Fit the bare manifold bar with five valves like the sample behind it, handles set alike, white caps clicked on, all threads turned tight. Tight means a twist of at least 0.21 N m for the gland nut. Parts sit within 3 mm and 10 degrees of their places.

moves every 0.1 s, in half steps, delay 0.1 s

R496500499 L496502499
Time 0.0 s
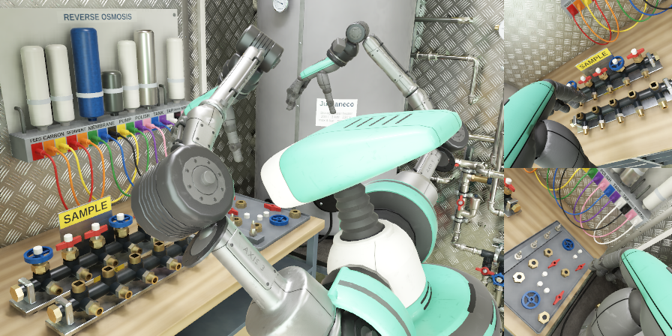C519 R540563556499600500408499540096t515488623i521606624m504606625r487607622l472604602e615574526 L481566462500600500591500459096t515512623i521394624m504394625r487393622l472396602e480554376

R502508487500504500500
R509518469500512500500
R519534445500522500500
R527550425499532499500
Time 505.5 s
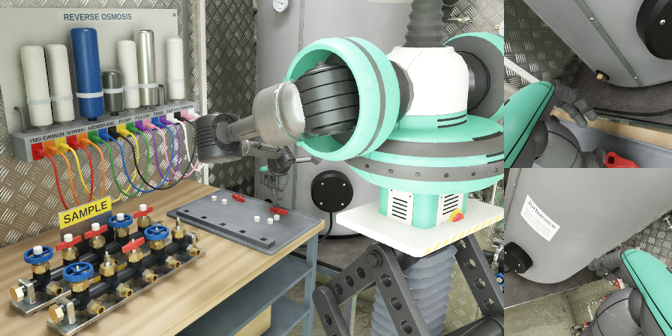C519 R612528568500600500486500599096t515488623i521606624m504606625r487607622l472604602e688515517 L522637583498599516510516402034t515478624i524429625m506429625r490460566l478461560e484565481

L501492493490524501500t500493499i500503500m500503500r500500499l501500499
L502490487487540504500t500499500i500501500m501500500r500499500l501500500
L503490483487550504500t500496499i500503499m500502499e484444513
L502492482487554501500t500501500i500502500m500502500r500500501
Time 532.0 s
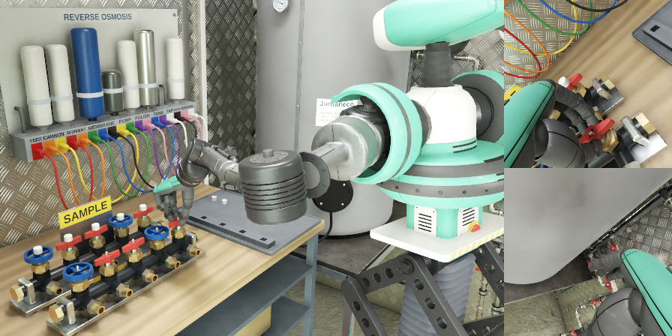C519 R638549599500600500486500599096t515488623i521606624m504606625r487607622l472604602e713538546 L457622506496600502576504435012t515466624i524439625m507441625r490458556l478458551e509563411

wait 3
Lt500495499i500502500m500503499
Lt500499500i500500501m500501500
Lt500501500i500499500m500499500
Lt500502500i500498500m500498500
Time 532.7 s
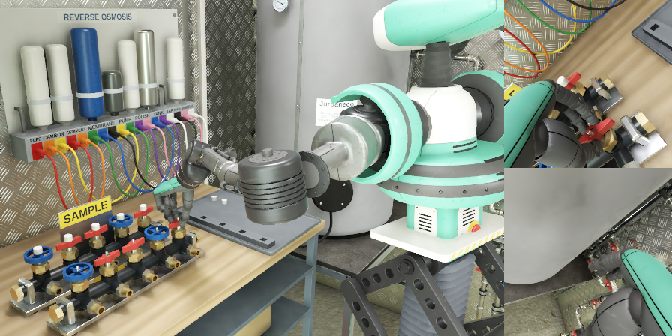C519 R638549599500600500486500599096t515488623i521606624m504606625r487607622l472604602e713538546 L457622506496600502576504435013t515467624i524438626m507441625r490458556l478458551e509563411

Lt500502500m500497500
Lt500503500i500497500m500497500
Lt500506500i500494500m500492500r500500503l500501503
Lt500506500i500495500r500501504
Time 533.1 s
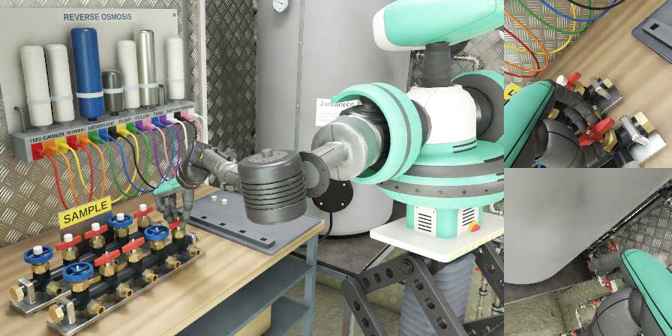C519 R638549599500600500486500599096t515488623i521606624m504606625r487607622l472604602e713538546 L457623506496600502576504435019t515470624i524435625m507437625r490458556l478458551e509563411

Lr500502507l501502506
hold
Lr500500504l500500503
Lr500500502l500500502
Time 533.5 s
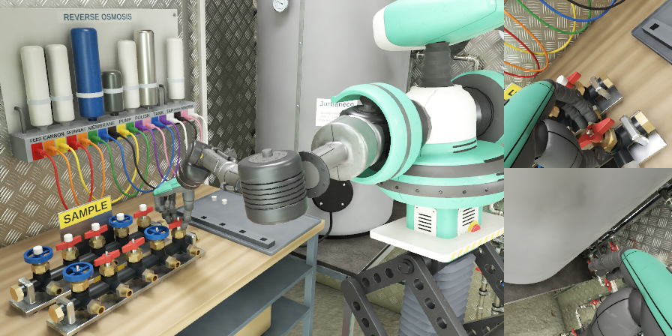C519 R638549599500600500486500599096t515488623i521606624m504606625r487607622l472604602e713538546 L457622506496600502576504435030t515475624i524431625m507431625r490460563l479461557e509563411

Lr500500502l500500502
hold
L503490503500502500500
L507472510
L522458528499506499500e487504507
L546456553499512499500e474502522
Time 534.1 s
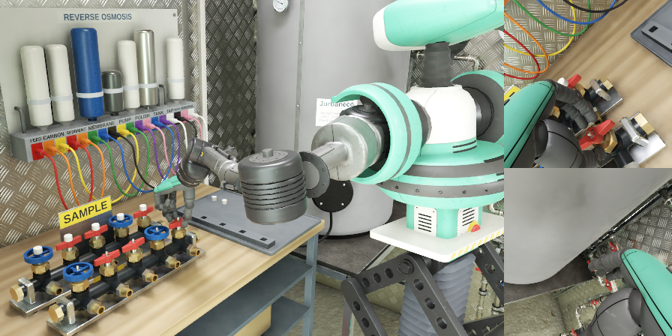C519 R637549599500600500486500599096t515488623i521606624m504606625r487607622l472604602e713538546 L457620507496600502575504434030t515475624i524431625m507431625r490460566l478461559e509563411

L566472575499518499500e460496536
L579500591499522499500e446488551
L581522597499522499500
L583534598499522499500
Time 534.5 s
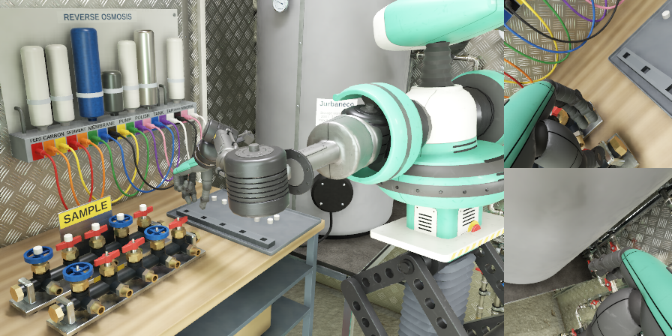C519 R638549599500600500486500599096t515488623i521606624m504606625r487607622l472604602e713538546 L469615521497600501567503426030t515475624i524431625m507431625r490460566l478461559e502562418

L583536598499524499500
L584536597499524499500
L583536595501522499500e450492611
L581540594501522499500e458492617
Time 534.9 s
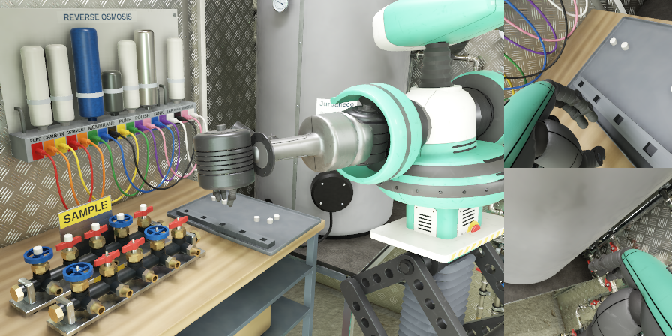C519 R637549599500600500486500599096t515488623i521606624m504606625r487607622l472604602e713539546 L486622541498600500554501416030t515476624i524431625m507431625r490460566l478461559e488560436

L574542590500522500500
L569540581500520500500
L552538561501514499500
L529540533
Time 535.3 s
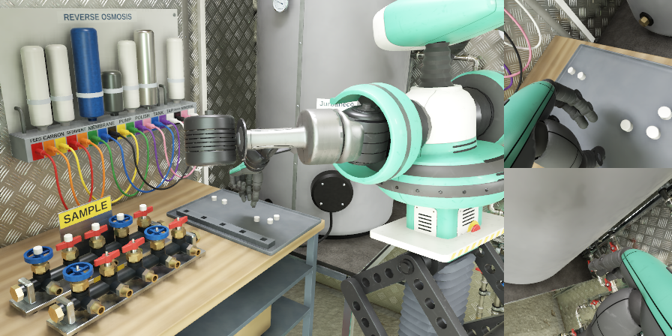C519 R638549599500600500486500599096t515488623i521606624m504606625r487607622l472604602e713538546 L502631559499600500541500409030t515476624i524431625m507431625r490460566l478461559e481559459

L510532510501502499500
L501516501
hold
L499500499500500500500
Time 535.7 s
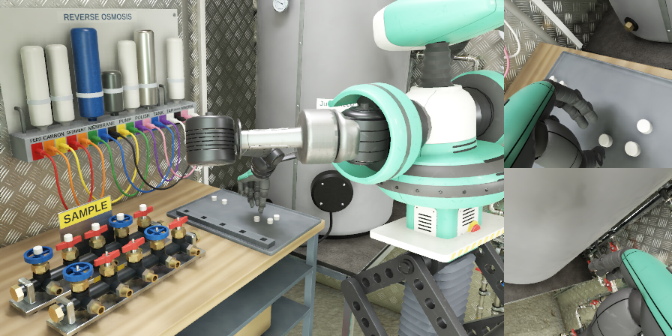C519 R638549599500600500486500599096t515488623i521606624m504606625r487607622l472604602e713538546 L506637564500600500538500408030t515476624i524431625m507431625r490460566l478461559e481562466

hold
L500508500
L499520501
L499532501
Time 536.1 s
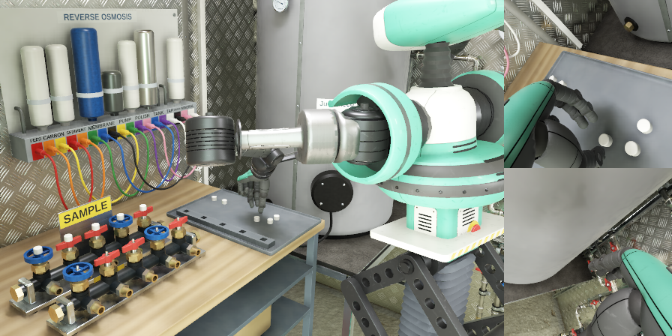C519 R638549599500600500486500599096t515488623i521606624m504606625r487607622l472604602e713538546 L506637564500600500538500408030t515476624i524431625m507431625r490460566l478461559e481562466

L497534500
L500532500e500506511
L500526500
L500518500
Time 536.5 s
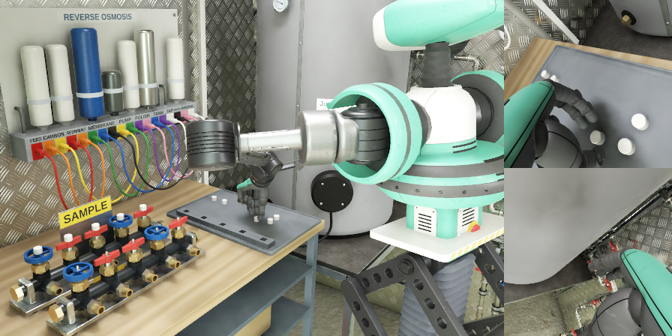C519 R637549599500600500486500599096t515488623i521606624m504606625r487607622l472604602e713539546 L505643564500600500538500408030t515476624i524431625m507431625r490460566l478461559e481565468

hold
hold
hold
L499502499t500497500i500503500m500503500
L500498497t500495500i500505500m500505500
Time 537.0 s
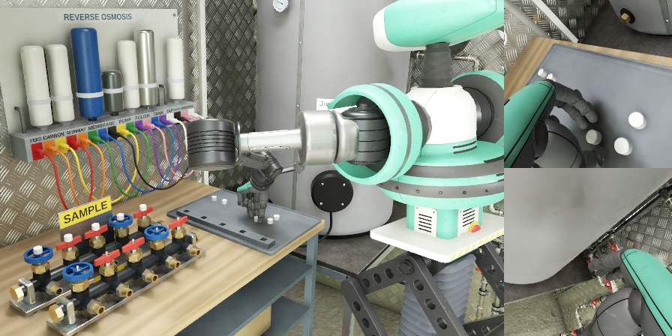C519 R638549599500600500486500599096t515488623i521606624m504606625r487607622l472604602e713539546 L505645564500600500538500407030t515476624i524431625m507431625r490460566l478461559e481565469

Li500505500m500505500
L500498500t500495500i500505500m500505500
Lt500496500i500505500m500505500
Lt500496500i500505500m500505500
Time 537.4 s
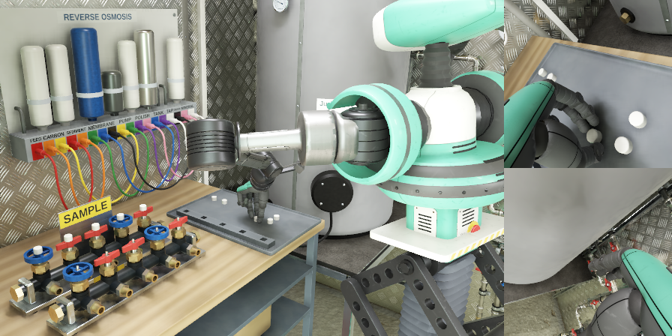C519 R637549599500600500486500599096t515488623i521606624m504606625r487607622l472604602e713539546 L505645564500600500538500408018t515470624i524437626m507437625r490460566l478461559e481565468

L500498500t500496500i500506500m500505500
Lt500496500i500506500m500506500
Lt500501500m500500499
L500496500t500494498i499502499m499502498
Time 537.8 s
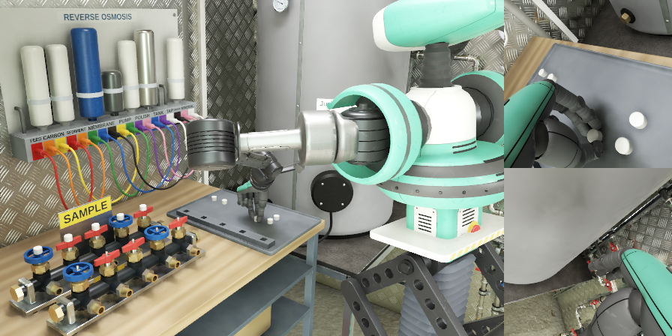C519 R638549599500600500486500599096t515488623i521606624m504606625r487607622l472604602e713539546 L505645564500600500538500408011t515468625i524443626m507442626r490460566l478461559e481565468

L499478496t501489496i499502498m499504497r500500498l500500498
L490458487t501487496i499503498r500500497l501500497
L471450462500504500500t501492498m500504499
L448450433r500500497l501499498
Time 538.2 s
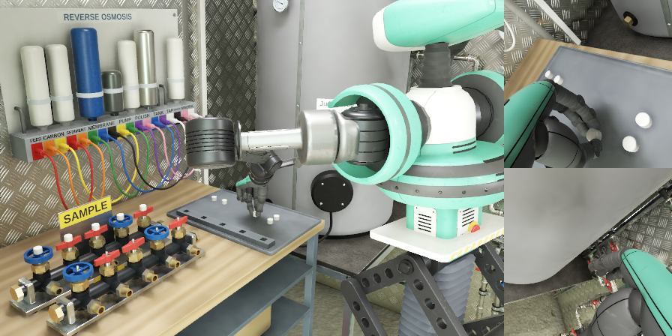C519 R638549599500600500486500599096t515488623i521606624m504606625r487607622l472604602e713539546 L504640562500600500538500407009t515466624i524442625m506442625r490460563l479461557e481563466

L433448412499506499500t501492498i499505498r500500497l500500498
L427444406499508499500t501491497i499506498m500505498l500500498
L424444403500508500500t501489497r500500497l500500498
L424444403500508500500l500499498
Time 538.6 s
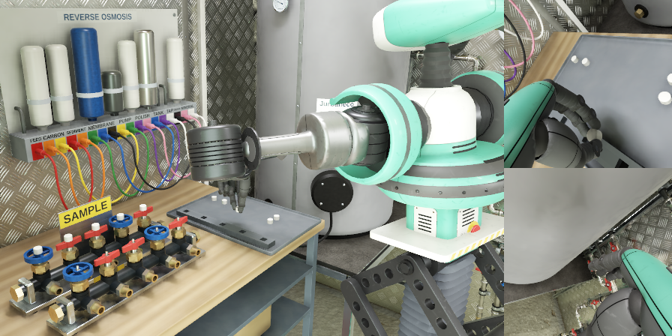C519 R637549598500600500486500599096t515488623i521606624m504606625r487607622l472604602e713539546 L491629544500600500533500406009t515466624i524442625m506442625r491460560l479460554e486560442

L424444403500508500500i498506498r500499497l500499498
L423444405499508499500l500499498
L422446403499506499500e561518431
L420448402500506500500r499499499l500499499e557520447
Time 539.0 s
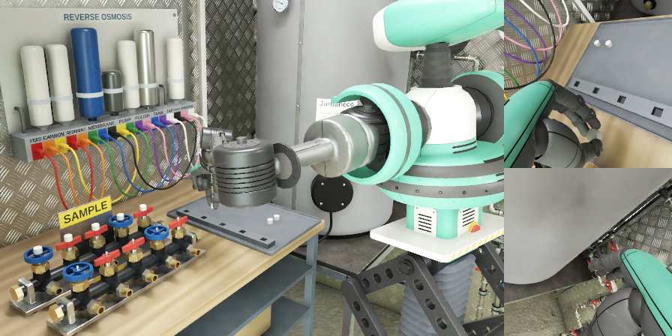C519 R638549599500600500486500599096t515488623i521606624m504606625r487607622l472604602e713539546 L477619527500600500529500404009t515466624i524442625m506442625r491459557l479459552e499562421

L420462399500508500500e548522458
L419474398500508500500e538512468
L417490393499508499500r500498499e528516480
L415496393497508500500
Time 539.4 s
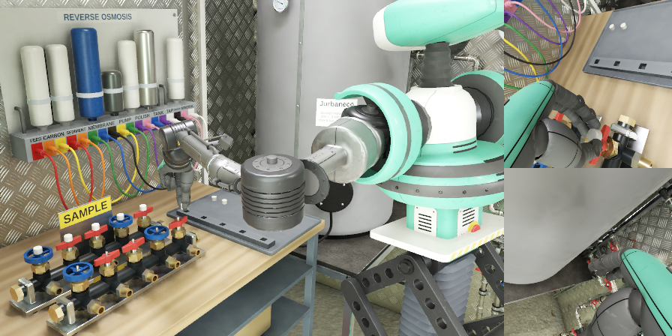C519 R638549599500600500486500599096t515488623i521606624m504606625r487607622l472604602e713539546 L459610504500600501525501403009t515466624i524442625m506442625r490458556l478458551e509566411

L415498393499510501500
L416502395499508501500
L416498395500508500500e489502508
L416498395499508501500e477500517
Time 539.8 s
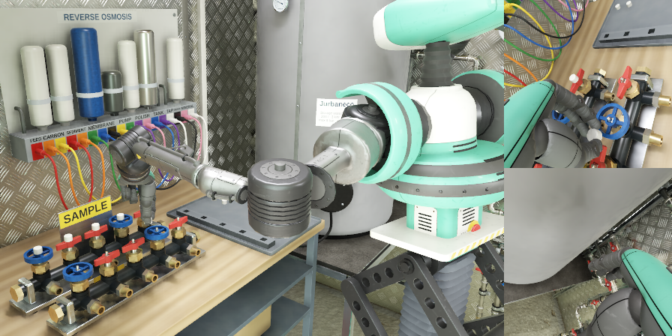C519 R638549599500600500486500599096t515488623i521606624m504606625r487607622l472604602e713538546 L442610482500600501519500402009t515466624i524442625m506442625r490457556l478458551e512567409

L416498392499508501500e470500524
L416498395499508501500
L423500402499506501500
L434502416499506501500
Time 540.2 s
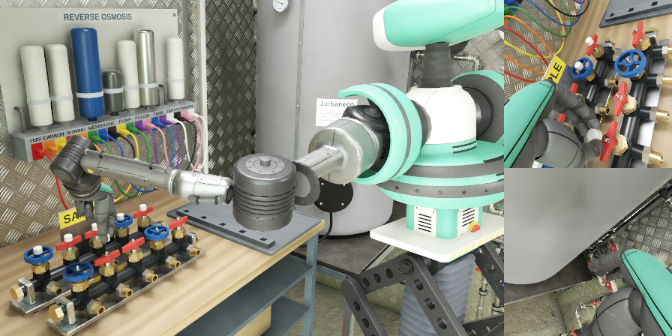C519 R637549599500600500486500599096t515488623i521606624m504606625r487607622l472604602e713539546 L425610460500600501513501401009t515466624i524442625m506442625r490457556l478458551e506567414

L455514443
L473524470
L489520489
L497508497
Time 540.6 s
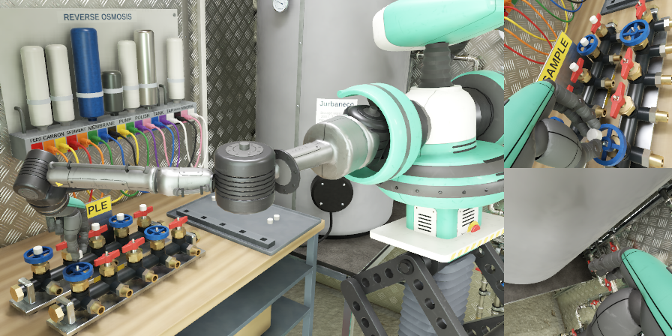C519 R637549599500600500486500599096t515488623i521606624m504606625r487607622l472604602e713539546 L417613450500600501511501401009t515466624i524442625m506442625r490457556l478458551e499563421

hold
hold
L499508499
L497516497497500500500
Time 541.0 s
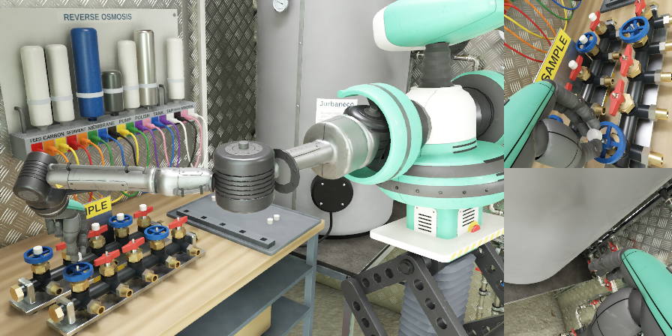C519 R638549599500600500486500599096t515488623i521606624m504606625r487607622l472604602e713539546 L417613450500600500511500401009t515466624i524442625m506442625r490457556l478458551e498563421

L497516497
L499512499
L500510500
L501508501
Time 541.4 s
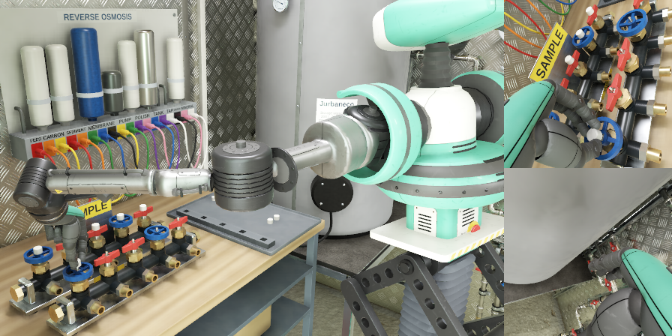C519 R637549599500600500486500599096t515488623i521606624m504606625r487607622l472604602e713539546 L416617449500600499511499401009t515466624i524442625m506442625r490457556l478458551e498563422

L501510501t500489497
L500510500
hold
hold
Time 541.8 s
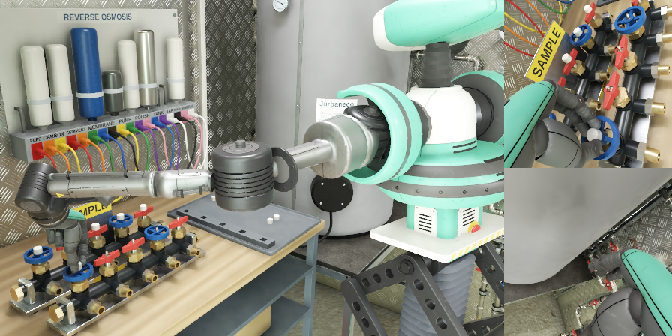C519 R638549599500600500486500599096t515488623i521606624m504606625r487607622l472604602e713539546 L416618449500600499511499401009t515466624i524442625m506442625r490457556l478458551e498563422

Lt500492498i499505499m500503499
Lt500497499i500501499m500501499
Lt500501500i500499500m500499500
Lt500501500i500498500m500499500
Lt500502500i500498500m500498500
Lt500502500i500498500m500497500
Lt500505500i500494500m500493500r500501501l500501501
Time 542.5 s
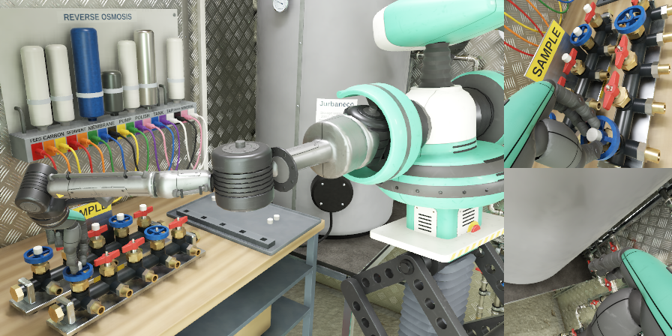C519 R638549599500600500486500599096t515488623i521606624m504606625r487607622l472604602e713539546 L416619449500600499511499401013t515468625i524440625m506441625r490457556l478458551e498563422

Lt500507500i500491500m500491500r500501502l500500503
Lt500505500r500502506l500501504
Lr500501504l501503504
Lr500501507l501502504
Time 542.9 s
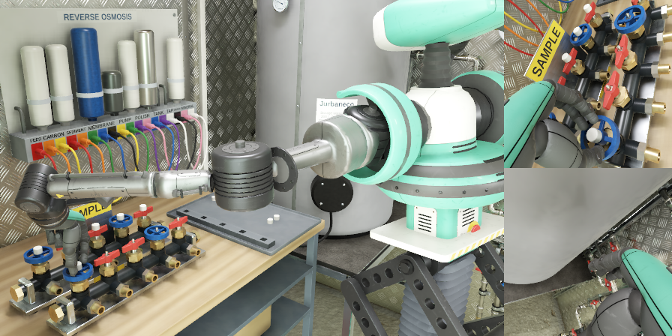C519 R638549599500600500486500599096t515488623i521606624m504606625r487607622l472604602e713539546 L416619449500600499511499401028t515475625i524432625m506432625r490458559l478459554e498563422

Ll501501504
L500498500r500501503
L500486500r500500501
L500474503l500500501
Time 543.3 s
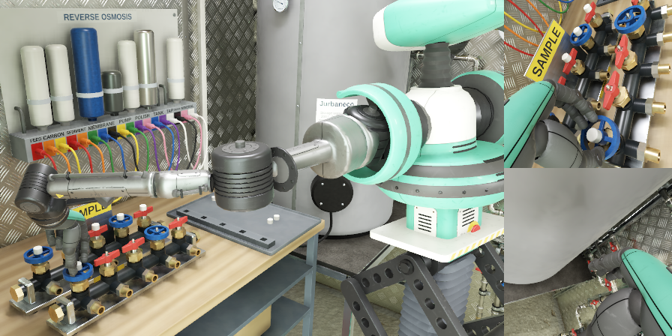C519 R637549599500600500486500599096t515488623i521606624m504606625r487607622l472604602e713539546 L416619449500600499511499401030t515476624i524431625m506431625r490460565l479461559e498563422

L500470511
L500476520
L498486527501500499500
L497496528
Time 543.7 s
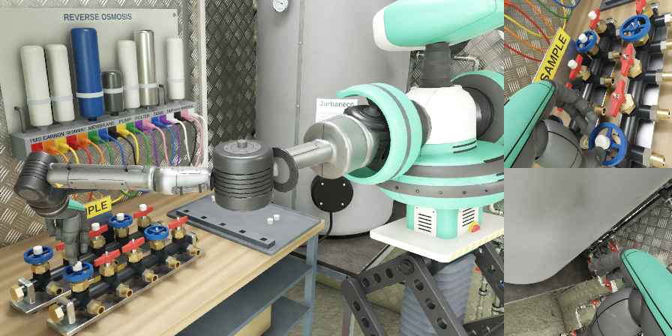C519 R638549599500600500486500599096t515488623i521606624m504606625r487607622l472604602e713539546 L416614451500600499511499401030t515476624i524431625m506431625r490460566l479461560e498563422

L497506520
L500512508
L500514500
L501514499
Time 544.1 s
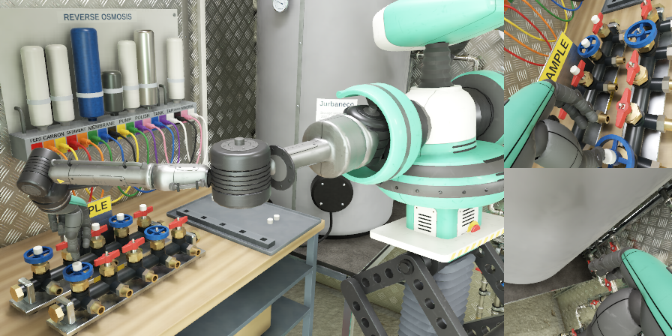C519 R637549599500600500486500599096t515488623i521606624m504606625r487607622l472604602e713539546 L416614456501600500511500401030t515476624i524431625m506431625r490460566l479461560e497562423

L501510499
hold
hold
Lt501500500
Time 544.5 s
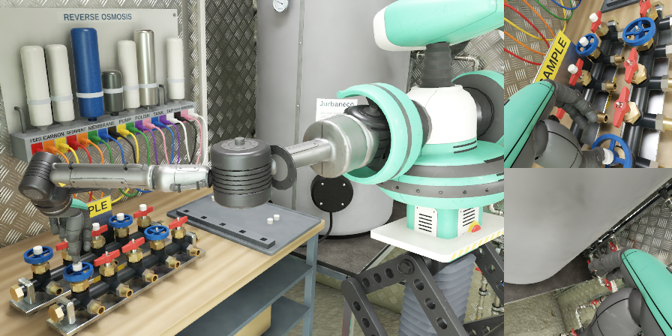C519 R638549599500600500486500599096t515488623i521606624m504606625r487607622l472604602e713539546 L416615455500600500511500401030t514476624i524431625m506431625r490460566l479461560e497562423

hold
L499506499t502500500
L499510499
L500514500
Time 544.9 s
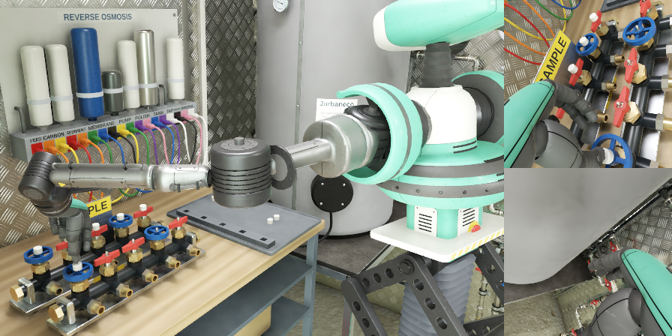C519 R638549599500600500486500599096t515488623i521606624m504606625r487607622l472604602e713539546 L416615455500600500511500401030t515476624i524431625m506431625r490460566l479461560e497562423

L501520499t501499500
L500524500
L499528499
L499530499
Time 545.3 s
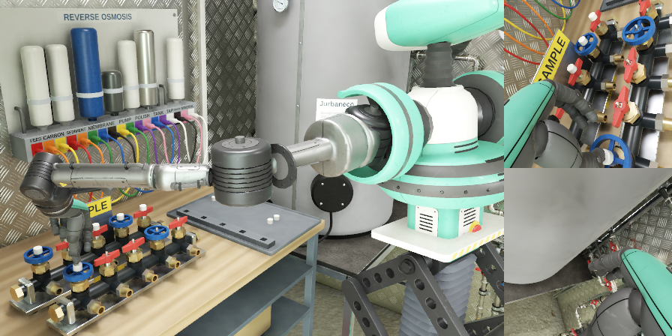C519 R638549599500600500486500599096t515488623i521606624m504606625r487607622l472604602e713539546 L416616456500600499511499401032t514477624i524431625m506431625r490460566l479461560e497562423

Lt502497501
L497528497
L496522496t503496501
L497516494
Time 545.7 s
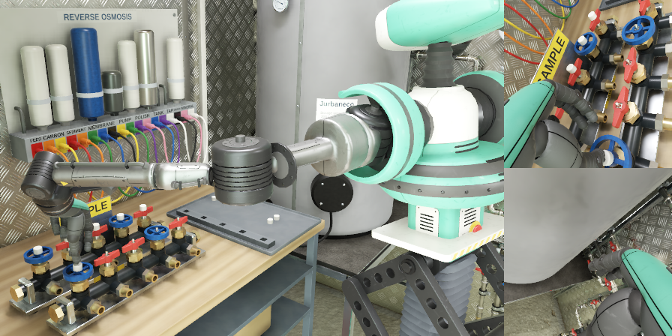C519 R639550599500600500486500599096t515488623i521606624m504606625r487607622l472604602e713539546 L416616456500600498511498401032t514478624i524431625m506431625r490460566l479461560e496562424

L499510496
L500506497t502496500
hold
L501506499
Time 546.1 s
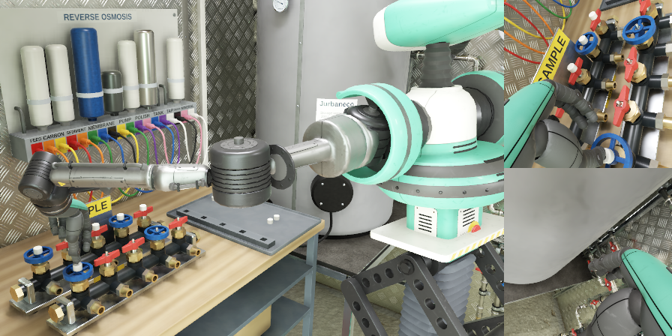C519 R638549599500600500486500599096t515488623i521606624m504606625r487607622l472604602e713539546 L416616455501600499511499401030t515475625i524431625m506431625r490460566l479461560e497562423

hold
L500506500
hold
hold
